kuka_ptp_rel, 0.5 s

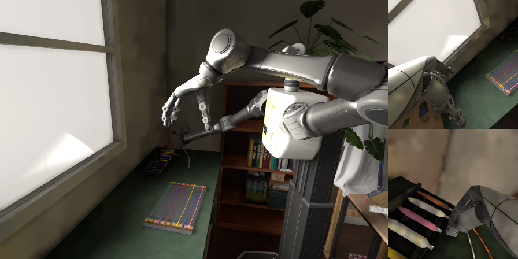R joints 27 51 -34 51 21 -59 112, 616 -740 23, 25 -2 -97, -7 -100 0, 0, tips 18 43 122, 20 56 123, 7 49 68, -11 46 60. L joints 55 111 -26 130 108 -65 27, 480 381 548, 0 0 -100, -94 34 0, 104, tips 9 10 133, 25 -112 135, 6 -113 135, -11 -113 131. Torso joints 829. Base. Camera 451 1008 718, 2 -96 -29, -100 -3 2

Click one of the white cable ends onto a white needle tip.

R: PTP_REL {A1 -2.89, A2 1.44, A3 1.34, A4 4.66, A5 -0.53, A6 -1.52, A7 1.21}
R: SET_thumb({thumb_x -4.0, thumb_y -30.4, thumb_z 16.5})
R: SET_index({index_x -6.2, index_y 26.6, index_z 20.1})
L: PTP_REL {A1 0.00, A2 1.00, A3 -0.08, A4 0.37, A5 0.65, A6 0.70, A7 -0.27}
SET_base({forward 0.6, left -0.1, turn_left 0.12})
